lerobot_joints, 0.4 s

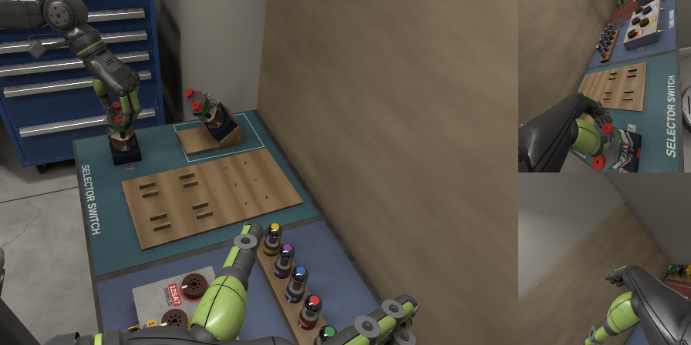R joints 43 68 1 141 -137 80 -49, 447 -292 437, 82 55 -14, 57 -82 6, 96, tips 15 -12 123, 21 106 124, 4 106 125, -13 107 122, -28 104 102. L joints 112 97 -110 119 106 -61 -29, 362 359 126, -1 1 -100, -68 74 1, 14, tips 15 -33 124, 24 -62 125, 6 -62 125, -10 -42 56, -22 -41 51. Torso joints 423. Base. Camera 328 -418 684, 32 65 -69, 92 -37 9
{"right_j1.pos": 42.9, "right_j2.pos": 68.3, "right_j3.pos": 0.6, "right_j4.pos": 140.6, "right_j5.pos": -137.2, "right_j6.pos": 79.6, "right_j7.pos": -49.5, "right_grip.pos": 100, "right_thumb_x.pos": 14.9, "right_thumb_y.pos": -12.0, "right_thumb_z.pos": 123.1, "right_index_x.pos": 21.1, "right_index_y.pos": 105.6, "right_index_z.pos": 124.2, "right_middle_x.pos": 3.9, "right_middle_y.pos": 106.3, "right_middle_z.pos": 125.3, "right_ring_x.pos": -12.5, "right_ring_y.pos": 106.7, "right_ring_z.pos": 121.6, "right_little_x.pos": -28.1, "right_little_y.pos": 104.4, "right_little_z.pos": 102.2, "left_j1.pos": 112.5, "left_j2.pos": 96.7, "left_j3.pos": -109.7, "left_j4.pos": 118.5, "left_j5.pos": 105.8, "left_j6.pos": -60.9, "left_j7.pos": -29.0, "left_grip.pos": 14, "left_thumb_x.pos": 15.2, "left_thumb_y.pos": -33.2, "left_thumb_z.pos": 123.6, "left_index_x.pos": 24.3, "left_index_y.pos": -61.7, "left_index_z.pos": 125.0, "left_middle_x.pos": 5.9, "left_middle_y.pos": -61.8, "left_middle_z.pos": 125.0, "left_ring_x.pos": -9.7, "left_ring_y.pos": -42.1, "left_ring_z.pos": 56.4, "left_little_x.pos": -21.8, "left_little_y.pos": -41.3, "left_little_z.pos": 51.1, "t1.pos": 422.7, "forward.pos": 0.0, "left.pos": 0.0, "turn_left.pos": 0.0}

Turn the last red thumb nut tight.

{"right_j1.pos": 42.7, "right_j2.pos": 68.4, "right_j3.pos": 0.7, "right_j4.pos": 140.7, "right_j5.pos": -137.3, "right_j6.pos": 79.6, "right_j7.pos": -49.4, "right_grip.pos": 100, "right_thumb_x.pos": 14.9, "right_thumb_y.pos": -12.0, "right_thumb_z.pos": 123.1, "right_index_x.pos": 21.1, "right_index_y.pos": 105.6, "right_index_z.pos": 124.2, "right_middle_x.pos": 3.9, "right_middle_y.pos": 106.3, "right_middle_z.pos": 125.3, "right_ring_x.pos": -12.6, "right_ring_y.pos": 106.7, "right_ring_z.pos": 121.6, "right_little_x.pos": -28.2, "right_little_y.pos": 104.3, "right_little_z.pos": 102.2, "left_j1.pos": 109.5, "left_j2.pos": 82.2, "left_j3.pos": -111.1, "left_j4.pos": 100.5, "left_j5.pos": 128.2, "left_j6.pos": -80.2, "left_j7.pos": -80.2, "left_grip.pos": 0, "left_thumb_x.pos": 14.9, "left_thumb_y.pos": -44.7, "left_thumb_z.pos": 119.6, "left_index_x.pos": 22.5, "left_index_y.pos": -54.4, "left_index_z.pos": 122.7, "left_middle_x.pos": 5.7, "left_middle_y.pos": -54.9, "left_middle_z.pos": 122.5, "left_ring_x.pos": -9.9, "left_ring_y.pos": -41.8, "left_ring_z.pos": 56.2, "left_little_x.pos": -21.4, "left_little_y.pos": -41.0, "left_little_z.pos": 51.4, "t1.pos": 423.1, "forward.pos": 0.0, "left.pos": 0.1, "turn_left.pos": 0.0}
